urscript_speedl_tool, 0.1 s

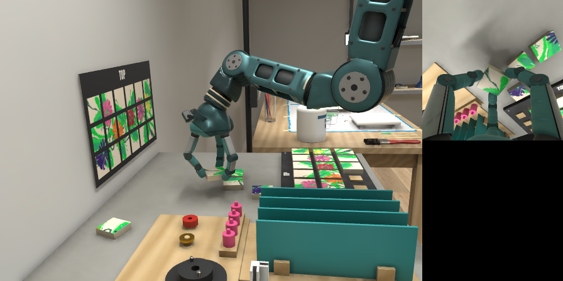R -8 299 798, 0 100 0, 98 0 21, 50, tips 0 -29 151, 30 18 152, -31 18 152. Base. Camera 366, -1 27 96, 100 5 0

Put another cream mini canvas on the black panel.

speedl(in_tool([0.057, -0.034, -0.033, -0.01, 0.03, -1.33]), a=5)
rq_move(195)
set_thumb([0.000, 0.000, 0.000])
set_index([0.000, 0.000, 0.000])
set_middle([0.000, 0.000, 0.000])
set_base([0.000, 0.000, 0.00])
